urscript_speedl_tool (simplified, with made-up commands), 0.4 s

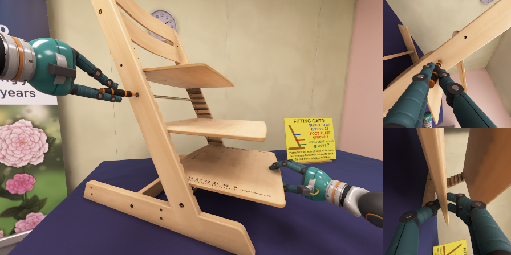R 282 210 508, -51 -2 86, 2 -100 -1, 3, tips 0 -15 144, 12 5 145, -12 5 145. L -186 -60 376, 39 4 92, 25 -96 -7, 8, tips 0 -11 148, 12 -33 158, -12 -38 158. Base. Head -4 8. Camera 361, 0 13 99, 100 0 0

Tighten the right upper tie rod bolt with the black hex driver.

right: speedl(in_tool([0.000, 0.000, 0.000, 0.00, 0.00, 0.00]), a=5)
right: rq_move(255)
right: set_thumb([0.000, -0.001, 0.003])
right: set_index([0.000, 0.000, 0.000])
right: set_middle([0.000, -0.003, -0.001])
left: speedl(in_tool([0.000, 0.004, 0.000, 0.00, 0.00, 0.00]), a=5)
left: rq_move(255)
left: set_thumb([0.000, -0.006, -0.009])
left: set_index([0.000, 0.024, -0.014])
left: set_middle([0.000, 0.030, -0.015])
set_base([0.000, 0.000, 0.000])
set_head([0.00, 0.00])
